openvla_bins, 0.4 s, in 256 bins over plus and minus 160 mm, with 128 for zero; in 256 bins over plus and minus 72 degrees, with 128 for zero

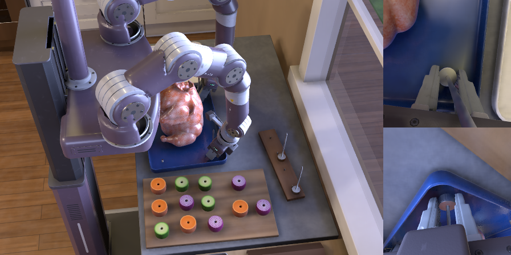R 74 83 1734, -29 42 86, -61 61 -50, 25. L 30 -119 1913, -36 63 69, -8 -76 65, 25. Base. Camera 2195, 0 -65 -76

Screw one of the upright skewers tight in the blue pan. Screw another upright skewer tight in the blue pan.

128 128 128 128 126 126 108 128 128 128 128 127 126 108 128 128 128
